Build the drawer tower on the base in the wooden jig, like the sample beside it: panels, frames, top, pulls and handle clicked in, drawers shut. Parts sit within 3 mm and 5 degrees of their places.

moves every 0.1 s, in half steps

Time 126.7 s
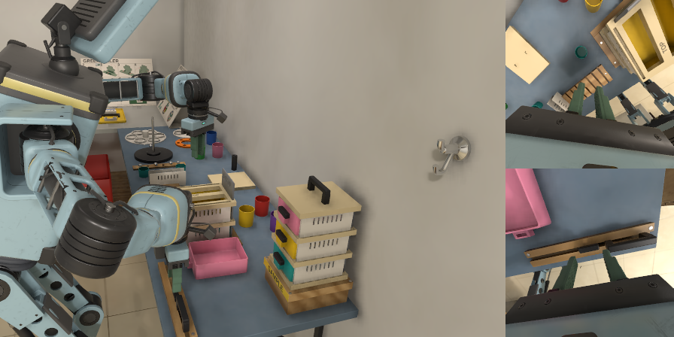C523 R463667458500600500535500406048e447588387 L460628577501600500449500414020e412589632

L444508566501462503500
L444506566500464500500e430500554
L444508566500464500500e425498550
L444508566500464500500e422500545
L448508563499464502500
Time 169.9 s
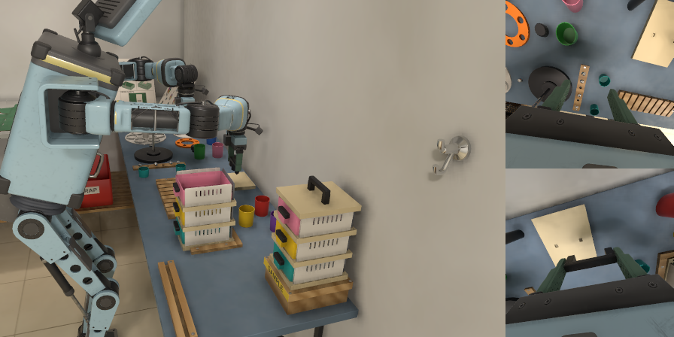C523 R492657621499600500533501406085e468590546 L438635669500600500535500406070e380591720

R500562584
R500546562
R500528539
R501514520501498498500
R500508511
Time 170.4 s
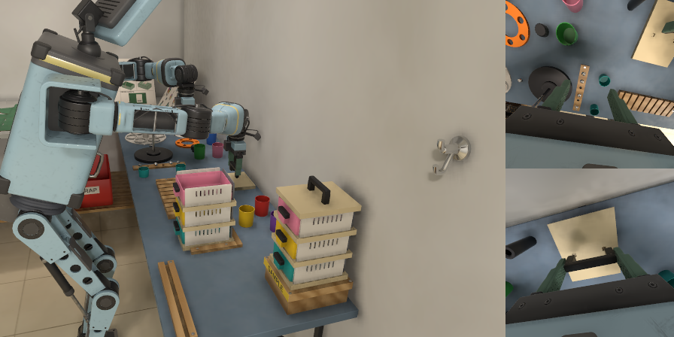C523 R492666633499600500534500406085e461597564 L438635669500600500535500406070e380591720

hold
hold
hold
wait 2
R494510500
R488522498
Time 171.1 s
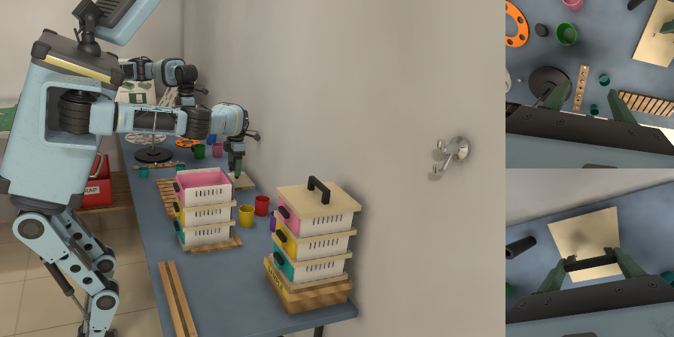C523 R491668633499600500534500406085e460598565 L438635669500600500535500406070e380591720

R488530498e498510499
R492530499e497510503
R496528500e496512505
R496526499
R500520500
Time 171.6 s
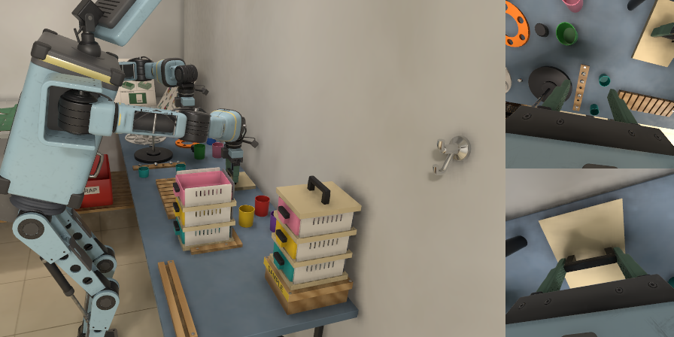C523 R490674633500600500534500406085e460600565 L438635669500600500535500406070e380591720

R500524500
hold
hold
hold
hold
R500510500
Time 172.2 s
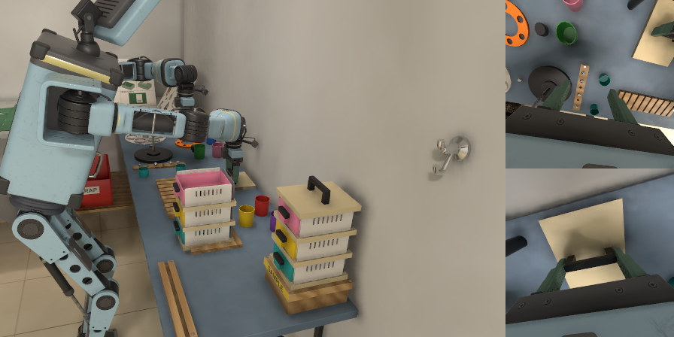C523 R490674633499600500534500406085e459601565 L438635669500600500535500406070e380591719

R500490500
R500454500
R501414498
R498396499e515440489
R498396499499500502500e510438491
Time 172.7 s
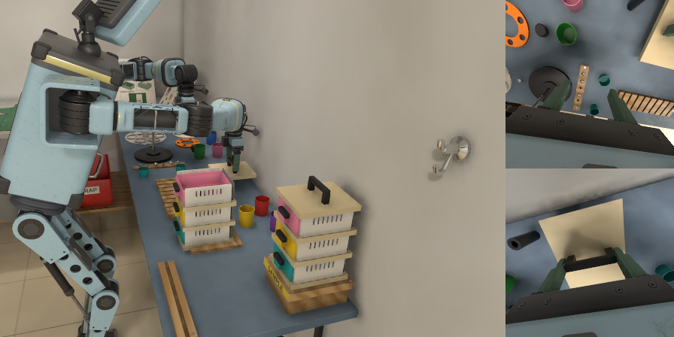C523 R490659633500600500534501406085e462592562 L438635669500600500535500406070e380591720

R501396498
R499398491
R497402475
R492408458
R490426436e521454429
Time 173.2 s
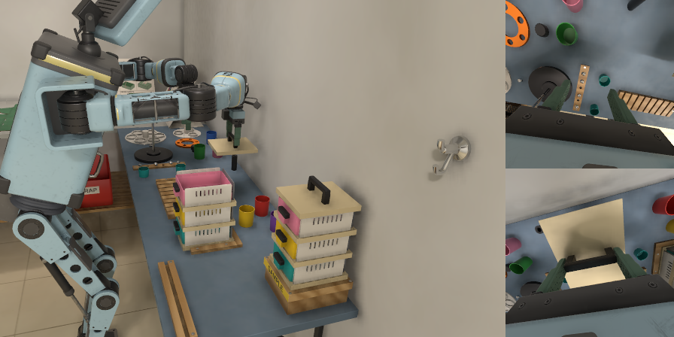C523 R489632628499600500534501406085e466578554 L438635669500600500535500406070e380591720

R488444420
R485464406
R484480402
R483488399
R484492397e500490395
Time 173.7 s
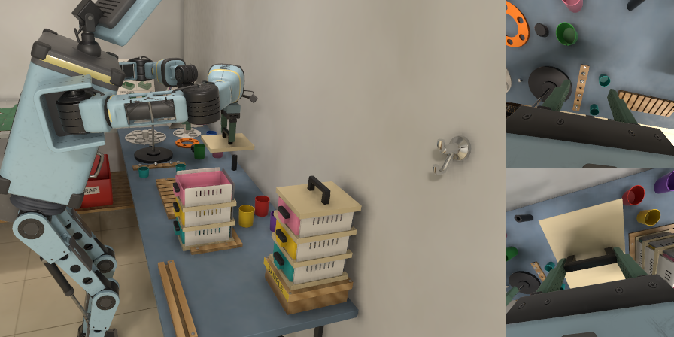C523 R484622603500600501534501406085e470573528 L438635669500600500535500406070e380591720

R482492397
R482492397
R484492397
R484492397
R484492397
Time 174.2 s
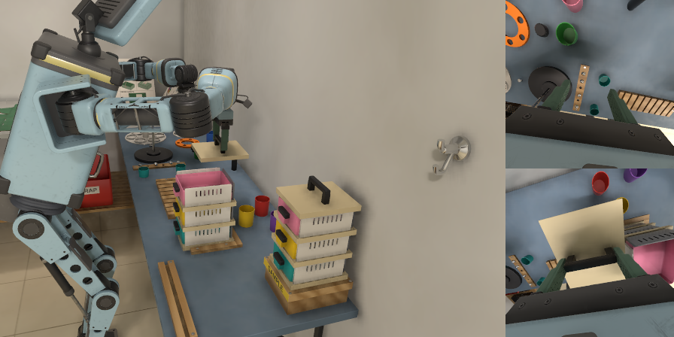C523 R480619576499600501534501406085e466573500 L438635669500600500535500406070e380591720

R483492399
R484492402e457502412
R486492409e454500420
R489494434
R492498458
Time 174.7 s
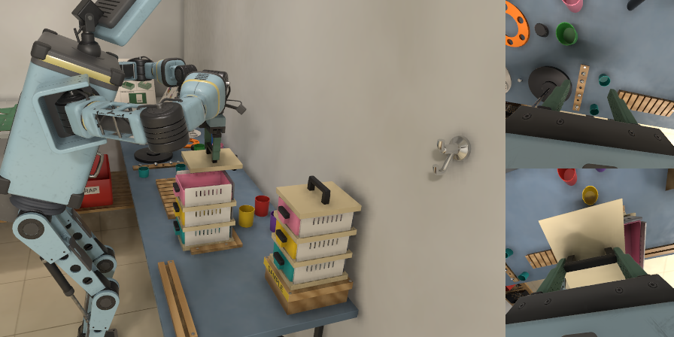C523 R475617551499600501534501406085e454574478 L438635669500600500535500406070e380591720

R497498480
R499498491
hold
R500500500
hold
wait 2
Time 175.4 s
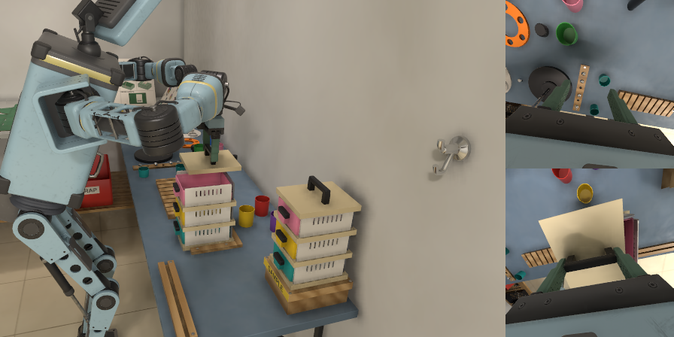C523 R475617548499600500534501406085e453574476 L438635669500600500535500406070e380591720

R498502489
R497506475
R493510457
R492512443
R492512448
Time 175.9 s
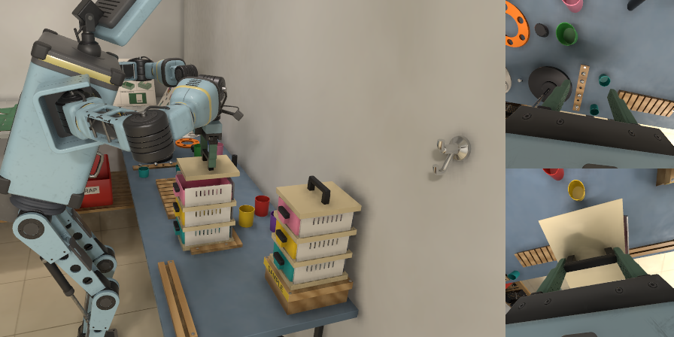C523 R474619540499600500534501406085e447577468 L438635669500600500535500406070e380591720

R495512464
R498516482
R500520496
R498520499
R498518499
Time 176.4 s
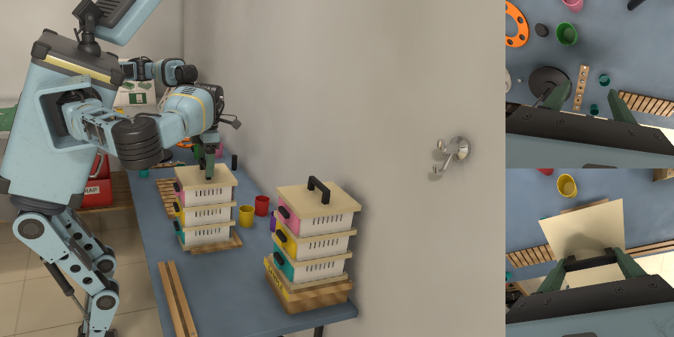C523 R473624535500600500534500406085e443579464 L438635669500600500535500406070e380591720

R500514500
hold
R500512500499500502500
hold
hold
R500508500499500502517
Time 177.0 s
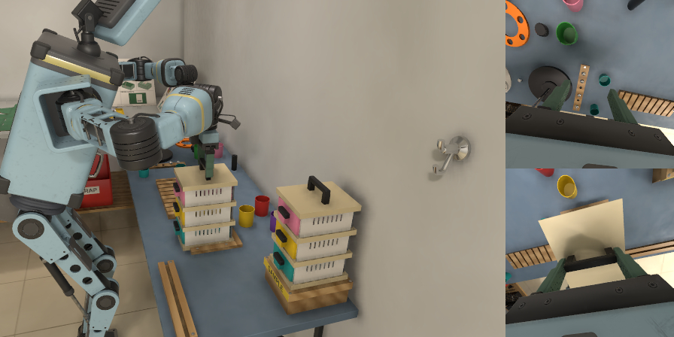C523 R473624535501600500534500406085e443579464 L438635669500600500535500406070e380591720

R500502500
R502498501
hold
hold
hold
